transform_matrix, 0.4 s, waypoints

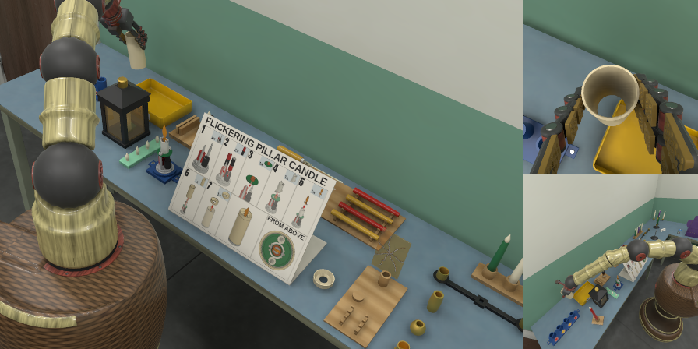R 903 379 204, 61 -1 -79, 14 -98 12, 53. Base. Camera -625 -565 1183, 73 21 -66, 35 -93 9
matrix: 0.782 0.136 0.609 0.903 0.181 -0.983 -0.013 0.379 0.597 0.121 -0.793 0.204; gripper: 0.053
base: 0.000 0.000 0.000

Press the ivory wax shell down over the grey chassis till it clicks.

matrix: 0.805 -0.015 0.594 0.825 0.094 -0.984 -0.153 0.276 0.586 0.179 -0.790 0.274; gripper: 0.044
